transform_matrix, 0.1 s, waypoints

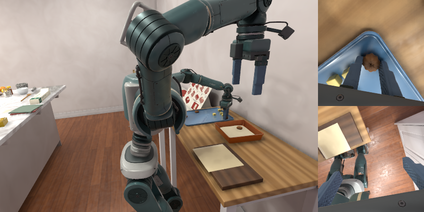R 294 -295 432, 0 0 -100, 0 -100 0, 110. L 545 416 22, 0 1 -100, -66 -75 -1, 30. Base. Camera 32 -795 563, 3 94 -33, 100 -5 -5
right matrix: 1.000 -0.001 0.001 0.294 -0.001 -1.000 0.001 -0.295 0.001 -0.001 -1.000 0.432; gripper: 0.110
left matrix: 0.753 -0.658 0.003 0.545 -0.658 -0.753 0.011 0.416 -0.005 -0.010 -1.000 0.022; gripper: 0.030
base: 0.000 0.000 0.000

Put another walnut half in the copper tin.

left matrix: 0.753 -0.657 0.005 0.545 -0.658 -0.753 0.010 0.406 -0.003 -0.011 -1.000 0.071; gripper: 0.029
